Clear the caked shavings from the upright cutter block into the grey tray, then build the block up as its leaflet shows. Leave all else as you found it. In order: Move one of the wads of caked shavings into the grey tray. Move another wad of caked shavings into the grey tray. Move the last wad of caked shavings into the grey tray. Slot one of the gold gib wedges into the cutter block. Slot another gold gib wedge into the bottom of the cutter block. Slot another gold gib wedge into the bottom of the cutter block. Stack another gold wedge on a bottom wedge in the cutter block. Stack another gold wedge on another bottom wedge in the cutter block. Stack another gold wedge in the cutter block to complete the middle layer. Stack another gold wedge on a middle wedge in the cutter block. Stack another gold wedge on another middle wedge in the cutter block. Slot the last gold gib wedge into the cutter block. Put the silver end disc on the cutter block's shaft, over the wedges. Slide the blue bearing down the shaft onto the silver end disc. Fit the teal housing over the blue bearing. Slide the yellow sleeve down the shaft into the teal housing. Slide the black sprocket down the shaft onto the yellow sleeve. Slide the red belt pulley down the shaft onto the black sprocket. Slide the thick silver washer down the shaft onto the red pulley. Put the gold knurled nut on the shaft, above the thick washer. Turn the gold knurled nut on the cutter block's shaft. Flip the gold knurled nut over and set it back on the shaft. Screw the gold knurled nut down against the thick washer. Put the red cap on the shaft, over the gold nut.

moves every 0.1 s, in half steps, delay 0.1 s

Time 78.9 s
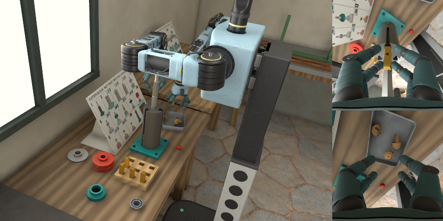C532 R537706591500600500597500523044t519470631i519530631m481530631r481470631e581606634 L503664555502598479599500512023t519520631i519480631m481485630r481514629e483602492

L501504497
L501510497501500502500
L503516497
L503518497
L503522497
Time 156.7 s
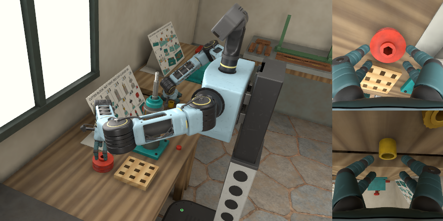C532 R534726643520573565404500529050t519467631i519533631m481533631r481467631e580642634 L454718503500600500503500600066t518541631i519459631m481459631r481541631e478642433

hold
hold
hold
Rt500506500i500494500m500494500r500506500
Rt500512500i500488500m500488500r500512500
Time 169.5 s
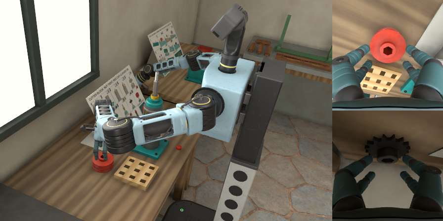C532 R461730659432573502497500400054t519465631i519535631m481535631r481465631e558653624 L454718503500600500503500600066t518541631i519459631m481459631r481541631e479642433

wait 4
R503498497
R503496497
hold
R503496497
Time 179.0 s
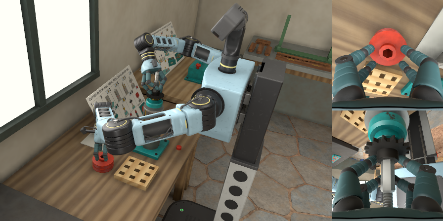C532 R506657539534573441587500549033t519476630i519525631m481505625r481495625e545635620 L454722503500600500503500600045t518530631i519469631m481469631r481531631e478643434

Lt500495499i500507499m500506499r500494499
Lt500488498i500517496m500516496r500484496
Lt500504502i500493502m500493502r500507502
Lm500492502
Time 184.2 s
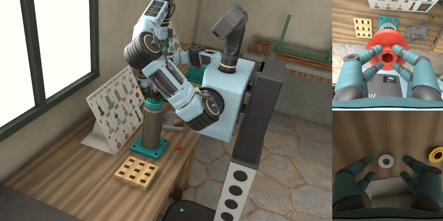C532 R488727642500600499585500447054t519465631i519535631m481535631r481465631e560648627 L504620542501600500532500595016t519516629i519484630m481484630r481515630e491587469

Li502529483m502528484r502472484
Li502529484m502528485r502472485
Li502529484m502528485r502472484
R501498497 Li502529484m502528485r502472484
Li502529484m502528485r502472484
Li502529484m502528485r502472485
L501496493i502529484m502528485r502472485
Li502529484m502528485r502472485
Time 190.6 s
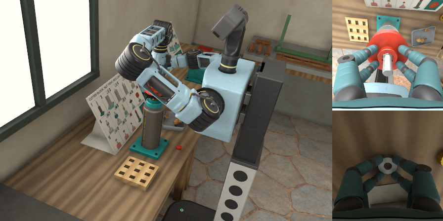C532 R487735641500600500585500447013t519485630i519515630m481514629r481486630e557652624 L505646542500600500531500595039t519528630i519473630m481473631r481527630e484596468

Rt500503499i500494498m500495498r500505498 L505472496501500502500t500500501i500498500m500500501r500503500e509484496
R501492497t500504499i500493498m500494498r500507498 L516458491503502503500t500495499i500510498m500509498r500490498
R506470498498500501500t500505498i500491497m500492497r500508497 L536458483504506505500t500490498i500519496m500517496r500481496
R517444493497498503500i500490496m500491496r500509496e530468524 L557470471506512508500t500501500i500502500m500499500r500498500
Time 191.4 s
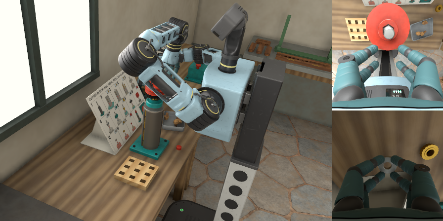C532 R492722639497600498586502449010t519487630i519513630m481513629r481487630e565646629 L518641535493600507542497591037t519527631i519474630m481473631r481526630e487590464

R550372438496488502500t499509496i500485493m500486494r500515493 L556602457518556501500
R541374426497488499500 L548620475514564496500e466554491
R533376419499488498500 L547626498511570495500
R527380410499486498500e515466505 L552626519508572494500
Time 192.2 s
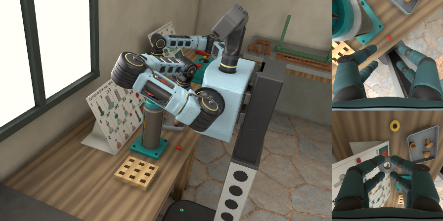C532 R503684615496600497592503462010t519487630i519513630m481512630r481487630e580633634 L535677536505598520590487542039t519527631i519473631m481472631r481527631e480605470

R506390391501484497500 L530632535518570506500
R505392389501484497500 L520638522523566508500
R504392387499484498500e435456480 L511642511525562509500
R504394387499484498500 L506642500528556510500
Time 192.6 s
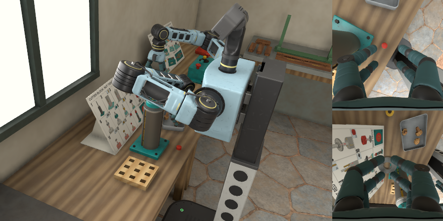C532 R504667599497600498595502469010t519487630i519513630m481512630r481487630e573629633 L539698542511596526599488505039t519527631i519473631m481472631r481527631e479616481

R503392388499484498500 L508638492527550512500
R504394387499484498500e432432462 L509622490525540513500e499582513
R504394386499484498500e437416453 L508598492521530513500e503570512
R504394386501484497500e442404444 L506568493515518511500e503552507
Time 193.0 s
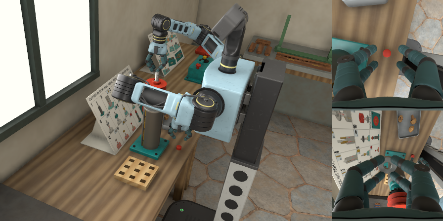C532 R504650581498600498597501478010t519487630i519513630m481512630r481487630e562621629 L541719542513592536597495477039t519527631i519473631m481472631r481527631e479629484

R505398383501484497500e447402436 L503540497509510507500
R505404378502484499500e451402425 L503518497
R505414372502484499500e450416419 L501506497
R505432372502482499500e449432415
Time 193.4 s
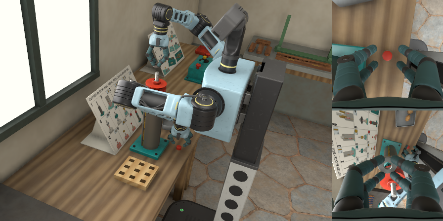C532 R504635563499600499599501486010t519487630i519513630m481512630r481487630e554605620 L541726542513591540596500471039t519527631i519473631m481472631r481527631e479636485

R505456378502484499500
R505482398500486500500
R504506427501490502500
R503516455
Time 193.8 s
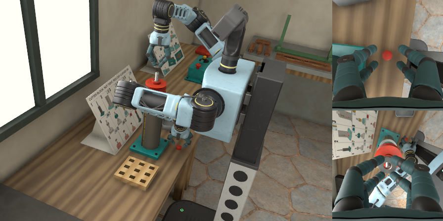C532 R505628545500600500600500495010t519487630i519513630m481512630r481487630e546596607 L541726542512591540596500471039t519527631i519473631m481472631r481527631e479636485

R504514479
R503508492
hold
hold
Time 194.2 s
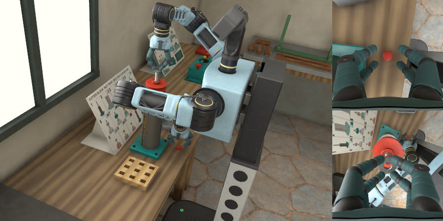C532 R505630542499600500600501496010t519487630i519513630m481512630r481487630e543596604 L541726542512591540596500471039t519527631i519473631m481472631r481527631e479636485

hold
hold
hold
hold
R504500498 L501500502
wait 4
R502506499499500498500
R500514500
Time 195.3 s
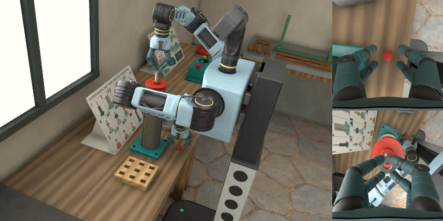C532 R505630541499600500600501496010t519487630i519513630m481512630r481487630e543596604 L541726542512591540596500471039t519527631i519473631m481472631r481527631e479636486

R500520500
R500522500
R502526499
R502532499e499508507
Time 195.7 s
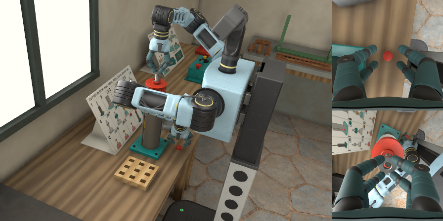C532 R505633542500600500600500496010t519487629i519513630m481513630r481487630e543597605 L541726542512591540596500471039t519527631i519473631m481472631r481527631e479636486

R502536499
R501536497
R502532499
R501528497
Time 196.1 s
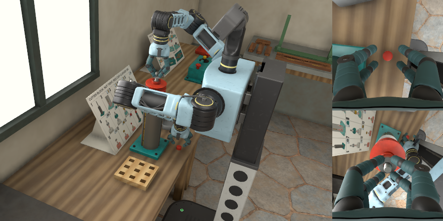C532 R505638542500600500600500496010t519487629i519513630m481513630r481487630e543599606 L541726542512591540596500471039t519527631i519473631m481472631r481527631e479636486

R502518499
R502510499
hold
hold
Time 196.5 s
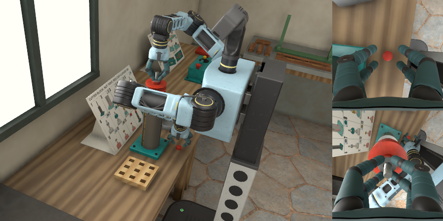C532 R505642542500600500600500496010t519487629i519513630m481513630r481487630e542600607 L541726542512591540596500471039t519527631i519473631m481472631r481527631e479636486

hold
Rt499503498i500491496m500492496r500508496
Rt499493501i500504500m500505500r500496500
Rt499487501i500513501m500513501r500487501
Rt499485502i500515502m500516502r500486502
Rt500490501i500514501
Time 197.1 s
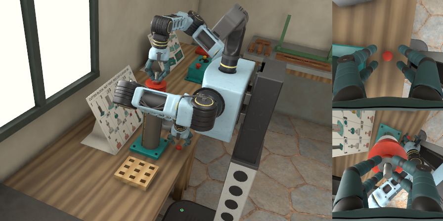C532 R505642542500600500600500496023t519479630i519518630m481518630r481481630e542601607 L541726542512591540596500471039t519527631i519473631m481472631r481527631e479636486

Rt500496501i500506501m500506501
Ri500502500r500498500
R502496499
R503478501
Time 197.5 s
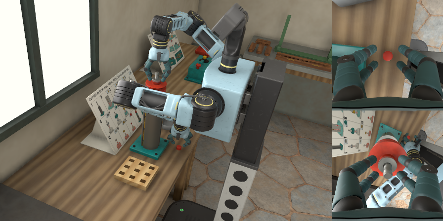C532 R505642542500600500600500496039t518472631i519528631m481527631r481473631e542601607 L541726542512591540596500471039t519527631i519473631m481472631r481527631e479636486

R503456507500502500500
R505442528500510500500
R509440553500518500500e535482522
R512444584500530500500e552488541
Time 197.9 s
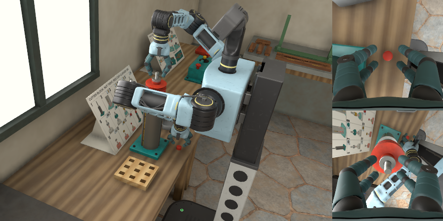C532 R505636544500600499600500494039t518473631i519527631m481527631r481473631e543599607 L541726542512591540596500471039t519527631i519473631m481472631r481527631e479636486

R515454609502538499500e566496553
R519472627502544499500e572512563
R517494634502546499500e576524566
R517524634502546499500e576538568
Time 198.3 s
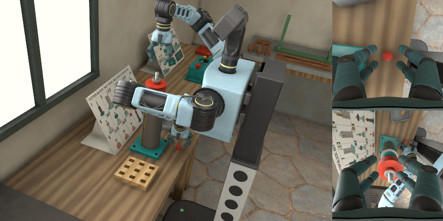C532 R507629561500600499597500474039t518473631i519527631m481527631r481473631e553598615 L541726542512591540596500471039t519527631i519473631m481472631r481527631e479636485

R517548627502544499500e574546562
R517572617502540499500
R515586609502538499500
R513600599502536499500
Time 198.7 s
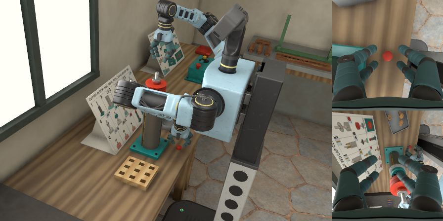C532 R509637581500600499588500452039t518473631i519527631m481527631r481473631e565605625 L541726542512591540596500471039t519527631i519473631m481472631r481527631e479636485

R513608592502532499500
R511614582503530501500
R511616578503528501500e555552522
R511620571503526501500e553544517
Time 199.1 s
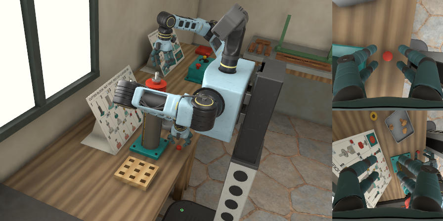C532 R511654596500600499578500437039t518473631i519527631m481527631r481473631e575615632 L541726542512591540596500471039t519527631i519473631m481472631r481527631e479636485

R511622567502524499500
R511626563502522499500
R510626561502522499500
R510628559503520501500
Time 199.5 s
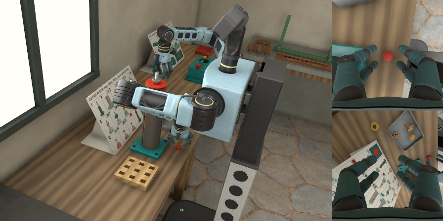C532 R512674607500600499569499427039t518473631i519527631m481527631r481473631e583622634 L541726542512591540596500471039t519527631i519473631m481472631r481527631e479636485

R509628557503520501500
R508630555503520501500
R507630553503520501500
R508632551501518502500
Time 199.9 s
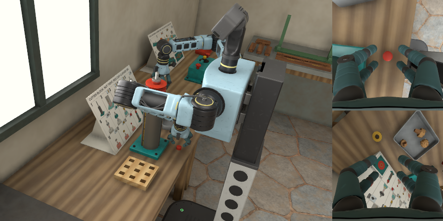C532 R513694617501600500560499420039t518473631i519527631m481527631r481473631e587629635 L541726542512591540596500471039t519527631i519473631m481472631r481527631e479636485

R508632551501518502500e494526500
R508628549501516502500
R508620544503516501500
R507598536503512503500
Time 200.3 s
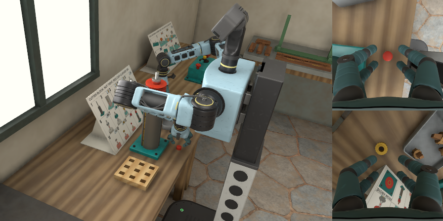C532 R514715625501600499552499414039t518473631i519527631m481527631r481473631e586634635 L541726542512591540596500471039t519527631i519473631m481472631r481527631e479636485

R505574526503510503500
R502544514
hold
hold
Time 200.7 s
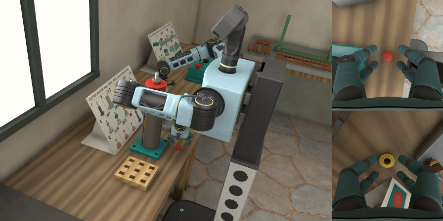C532 R515727630500600500547500412039t518473631i519527631m481527631r481473631e583637635 L541726542512591540596500471039t519527631i519473631m481472631r481527631e479636485

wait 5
R499498498
hold
hold
hold
R501514497t500501500i500499500m500499500
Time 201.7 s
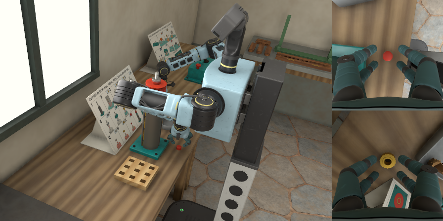C532 R515728630500600501547501412039t518473631i519527631m481527631r481473631e583638635 L541726542512591540596500471039t519527631i519473631m481472631r481527631e479636485

R500532496497500499500
R500542496
R501538497
R501526497
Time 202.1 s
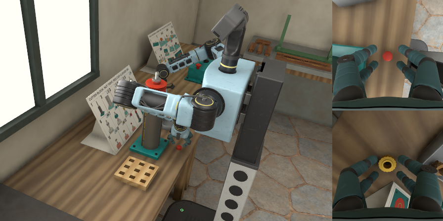C532 R514732629500600499547499412037t518473631i519527631m481527631r481473631e581639634 L541726542512591540596500471039t519527631i519473631m481472631r481527631e479636485

hold
hold
hold
hold
Rt500513500i500488500m500488500r500512500
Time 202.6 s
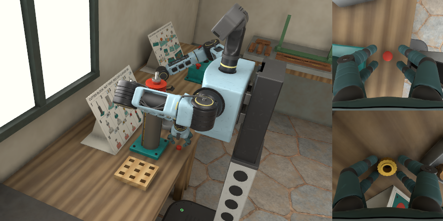C532 R515735630500600499547499412037t518473631i519527631m481526631r481473631e580640634 L541726542512591540596500471039t519527631i519473631m481472631r481527631e479636485

hold
Rt500513500i500488500m500488500r500512500
Rt500501500i500494500m500494500r500505500
Rt500504498i500496498m500495498r500504498
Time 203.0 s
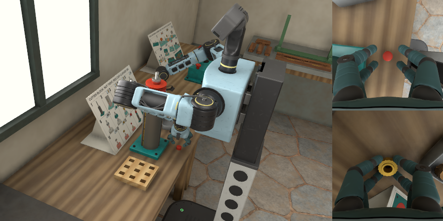C532 R515735630500600499547499412017t519484632i519517632m481518632r481483632e580640634 L541726542512591540596500471039t519527631i519473631m481472631r481527631e479636485

Rt500510495i500487494m500486494r500512495
Rt500516493i500480491m500479490r500520491
hold
hold
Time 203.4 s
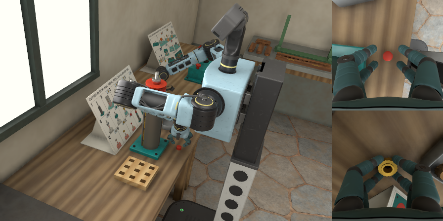C532 R515735630500600499547499412014t519486631i519516631m481516631r481484631e580640634 L541726542512591540596500471039t519527631i519473631m481472631r481527631e479636485

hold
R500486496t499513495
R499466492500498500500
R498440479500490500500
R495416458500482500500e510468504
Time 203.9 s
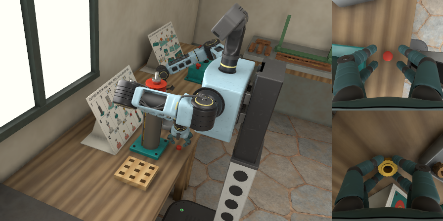C532 R514732629500600499548499412014t519486631i519516631m481516631r481485630e581640634 L541726542512591540596500471039t519527631i519473631m481472631r481527631e479636485

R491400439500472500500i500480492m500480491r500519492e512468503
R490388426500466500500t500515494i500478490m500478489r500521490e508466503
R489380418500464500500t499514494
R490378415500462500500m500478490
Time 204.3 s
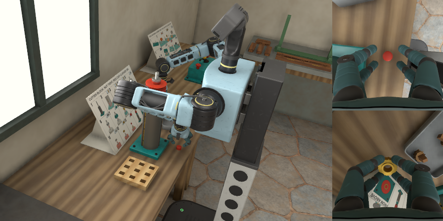C532 R513717620499600500560500420009t520489630i519514630m481515631r481485631e583635635 L541726542512591540596500471039t519527631i519473631m481472631r481527631e479636485

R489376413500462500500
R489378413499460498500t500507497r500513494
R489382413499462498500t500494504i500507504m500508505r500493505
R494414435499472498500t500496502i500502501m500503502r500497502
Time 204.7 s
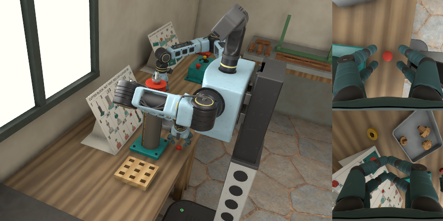C532 R511698607499600500575501434000t519495627i519506627m481505627r481494627e582630635 L541726542512591540596500471039t519527631i519473631m481472631r481527631e479636485

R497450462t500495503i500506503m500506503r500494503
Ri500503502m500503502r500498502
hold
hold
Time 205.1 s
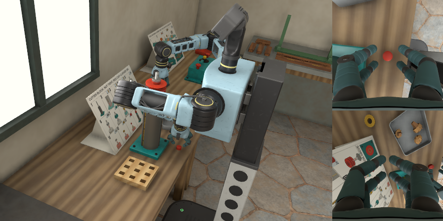C532 R510689601499600500581500441005t519489631i519511630m481511630r481489631e579628634 L541726542512591540596500471039t519527631i519473631m481472631r481527631e479636486

R503516512t500497500i500503500m500503500r500497500
R503536527500498500500t500485500i500514500m500515500r500485500
R504562546t500485500i500515500r500485500
R506578560503496501500
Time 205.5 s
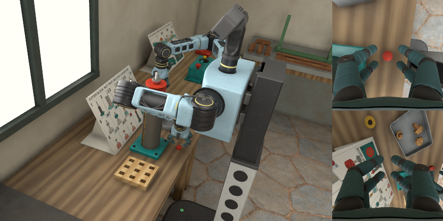C532 R510693603500600499581500442020t519482631i519517631m481518631r481483631e580628634 L541726542512591540596500471039t519527631i519473631m481472631r481527631e479636486

R507590569503496501500
R507594573503494501500
R505598574
R503598573501494502500
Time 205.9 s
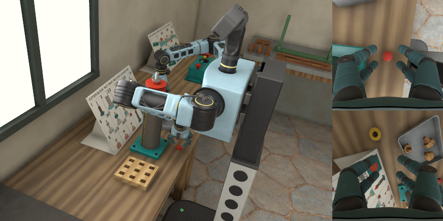C532 R511707614500600499583500444037t519474631i519526631m481526631r481474631e582632635 L541726542512591540596500471039t519527631i519473631m481472631r481527631e479636486

R501596569
R500588561503494501500e481520497
R497572549e477514497
R495552535503496501500
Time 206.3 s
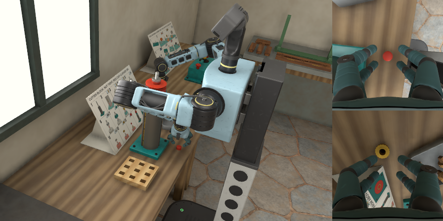C532 R511722625500600499584499446037t519474631i519527631m481526631r481474631e581637635 L541726542512591540596500471039t519527631i519473631m481472631r481527631e479636485

R497532519
hold
R501504502
hold
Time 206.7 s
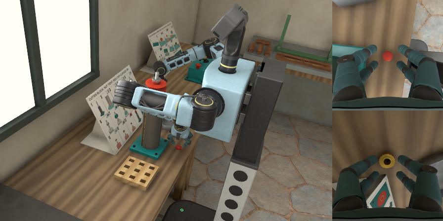C532 R510728629500600500585500447037t519474631i519527631m481526631r481474631e579638634 L541726542512591540596500471039t519527631i519473631m481472631r481527631e479636485

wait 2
R499516498
R498532496
R498542496
R500540496
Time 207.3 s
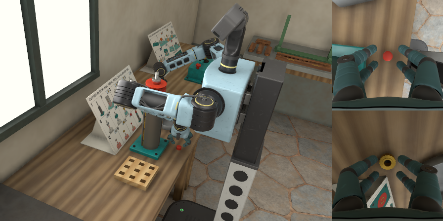C532 R510730629500600500585500447037t519474631i519527631m481526631r481474631e578639634 L541726542512591540596500471039t519527631i519473631m481472631r481527631e479636485

R501526497
hold
hold
hold
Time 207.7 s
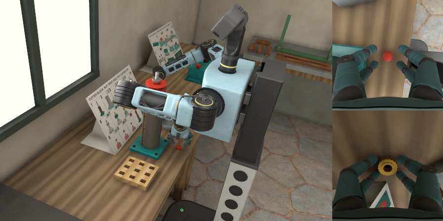C532 R510735629500600500585500447037t519474631i519527631m481526631r481474631e576641633 L541726542512591540596500471039t519527631i519473631m481472631r481527631e479636485

hold
Rt500512500i500488500m500488500r500513500
hold
Rt500512500i500488500m500488500r500513500
Rt500503500i500495500m500495500
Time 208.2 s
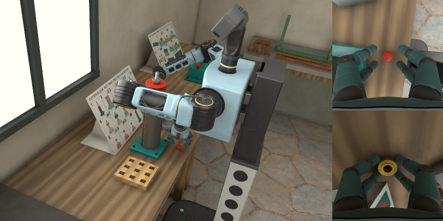C532 R510735629500600500585500447022t519482631i519520631m481519631r481481632e576641633 L541726542512591540596500471039t519527631i519473631m481472631r481527631e479636485

Rt500503498i500494498m500494498r500507497
Rt500509496i500486494m500486494r500515493
Rt500514493i500478489m500478489r500522488
Rt500514494i500478489m500478489r500523488
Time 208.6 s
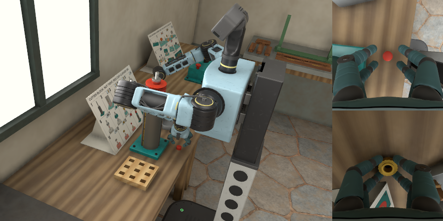C532 R510735629500600500585500447016t519484631i519517631m481517631r481484632e576641633 L541726542512591540596500471039t519527631i519473631m481472631r481527631e479636485

Rr500522489
Rt499512495i500479490
R500486496m500480491
R502466495500498500500
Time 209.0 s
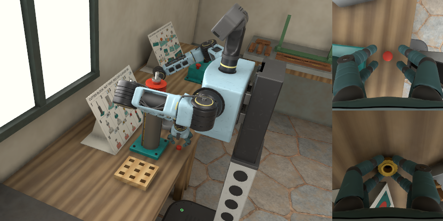C532 R510735629500600500585500447014t520486630i519516631m481515630r481486631e576641633 L541726542512591540596500471039t519527631i519473631m481472631r481527631e479636485

R506438484500496500500
R512412471499492503500
R513392453499488503500
R513380438499484503500
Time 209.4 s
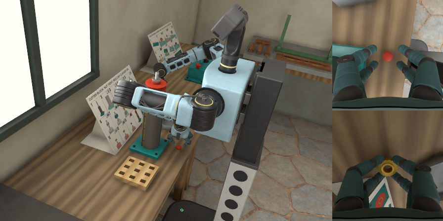C532 R511728627499600500586501448014t520486630i519516631m481515630r481486631e580638634 L541726542512591540596500471039t519527631i519473631m481472631r481527631e479636485

R508374427498480501500
R503374420499478498500e508466503
R497374416499476498500e493466499
R494376414499476498500e480462498
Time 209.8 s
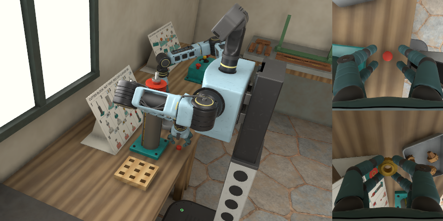C532 R512709617498600499590502457014t520486630i519516631m481515630r481486631e585634635 L541726542512591540596500471039t519527631i519473631m481472631r481527631e479636485

R492378410499474498500
R492380408501474497500
R491380406501474497500
R491380406499476498500
